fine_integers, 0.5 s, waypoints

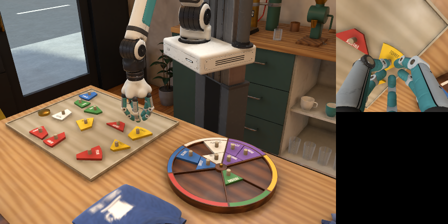R 443 234 86, -1 1 -100, -8 100 1, 25, tips 0 -21 146, 19 -6 146, 12 17 147, -12 16 146, -19 -6 147. Base. Camera 803 1179 637, -40 -79 -47, -88 47 -3
44274,23444,8594,1259,-31315,-133,2469,0,-2057,14607,1898,-616,14616,1182,1653,14660,-1189,1627,14643,-1911,-619,14671,0,0,0

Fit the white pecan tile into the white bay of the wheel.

56790,7447,8541,400,-31428,-41,2472,0,-2065,14607,1912,-616,14614,1181,1667,14658,-1181,1620,14640,-1925,-613,14669,0,2,-1
